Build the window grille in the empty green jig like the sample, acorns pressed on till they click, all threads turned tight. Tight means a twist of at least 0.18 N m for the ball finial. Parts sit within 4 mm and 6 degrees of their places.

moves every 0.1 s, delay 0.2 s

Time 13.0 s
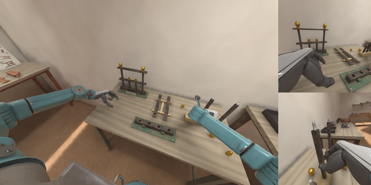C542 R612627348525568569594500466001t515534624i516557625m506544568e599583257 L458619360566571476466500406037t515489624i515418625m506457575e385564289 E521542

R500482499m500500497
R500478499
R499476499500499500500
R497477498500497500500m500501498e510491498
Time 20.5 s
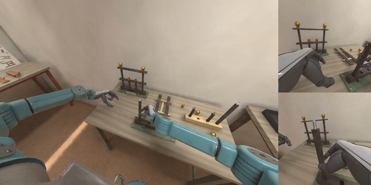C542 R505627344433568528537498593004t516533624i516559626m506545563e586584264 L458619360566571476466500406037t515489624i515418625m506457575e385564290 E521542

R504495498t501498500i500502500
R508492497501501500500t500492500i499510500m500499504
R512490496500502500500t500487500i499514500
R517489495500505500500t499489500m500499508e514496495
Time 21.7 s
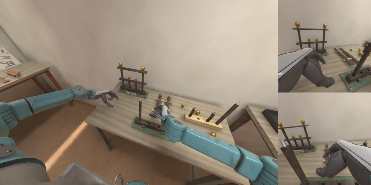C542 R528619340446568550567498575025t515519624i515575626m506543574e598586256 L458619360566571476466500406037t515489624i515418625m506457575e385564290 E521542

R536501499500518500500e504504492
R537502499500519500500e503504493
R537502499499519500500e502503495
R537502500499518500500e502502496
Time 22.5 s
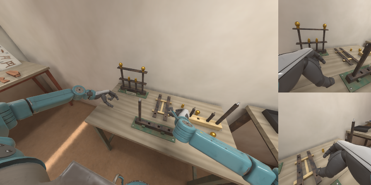C542 R560620341478568570595499531025t515518624i515575626m506543574e600588250 L458619360566571476466500406037t515489624i515418625m506457575e385564290 E521542

R535503502500519500500
R534503503500518500500
R534505504500518500500
R532505506500518500500
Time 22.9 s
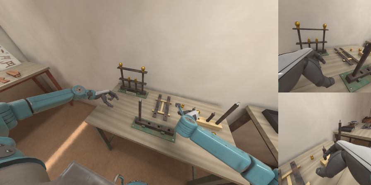C542 R577621342498568573600499504025t515518624i515575626m506543574e599589251 L458620360566571476466500406037t515489624i515418625m506457575e385564290 E521542

R530506508500518500500
R525506510500516500500e487496515
R520506510500514500500e487495516
R513505508500510500500
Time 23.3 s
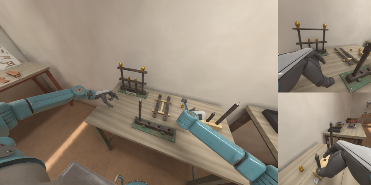C542 R591624344516568572598500478025t515518624i515575626m506543574e595589255 L458620360566571476466500406037t515489624i515418625m506457575e385564290 E521542

R507504505500506501500
R503501502500503500500
R501500501500501500500
R501500500
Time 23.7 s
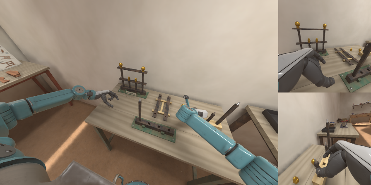C542 R596626347525568569594500466025t515518624i515575626m506543574e591588259 L458619360566571476466500406037t515489624i515418625m506457575e385564290 E521542

hold
hold
R500501502t500505500i500493499
R501503504
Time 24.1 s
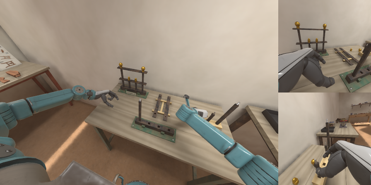C542 R596626347525568569594500466025t515518624i515575626m506543574e591588259 L458619360566571476466500406037t515489624i515418625m506457575e385564290 E521542

R503506507t500505500
R504509509t500504500i500496500
R504510510t500504500i500496500
R504509509t500504500
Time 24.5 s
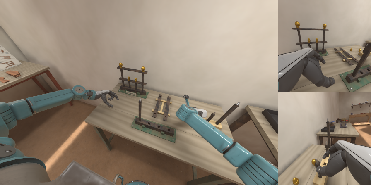C542 R597628349525568569594500466017t515523624i515568625m506543574e589588260 L458619360566571476466500406037t515489624i515418625m506457575e385564290 E521542

R503507507t500504500i500496500
R503505505t500504500i500496500
Rt500504500i500496500
Rt500504500i500496500
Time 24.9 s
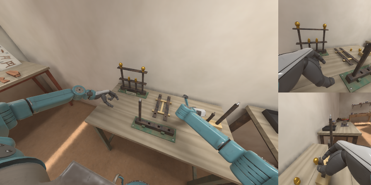C542 R599631353525568569594500466011t515528624i515564625m506543574e586587262 L458619360566571476466500406037t515489624i515418625m506457575e385564290 E521542

Rt500504500i501496500
Rt500505500i501496500
Rt500505500i501496500
Rt500502499i500498499
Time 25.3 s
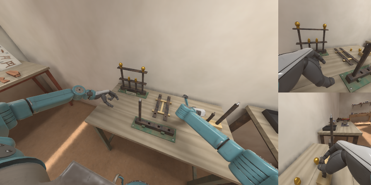C542 R599631353525568569594500466004t515532624i516560625m506543574e586587262 L458619360566571476466500406037t515489624i515418625m506457575e385564290 E521542

Rt500509497i501491497m500500498
Rt501515494i502485494m500500497
Rt502518493i503483493
Rt502517494i503483493m500500497
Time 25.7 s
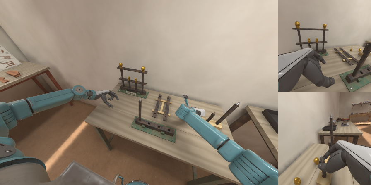C542 R599631353525568569594500466002t515534624i516558625m506543573e586587262 L458619360566571476466500406037t515489624i515418625m506457575e385564290 E521542

Rm500500497
R500499500m500500497
R500498500m500500497
R500495500
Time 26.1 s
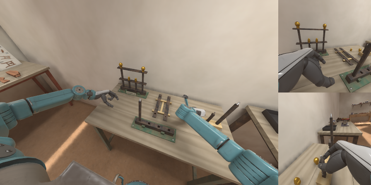C542 R599631353525568569594500466001t515535624i517558625m506543569e586587262 L458619360566571476466500406037t515489624i515418625m506457575e385564290 E521542

R500491500m500500497
R500487500
R500482500m500500497
R500479500
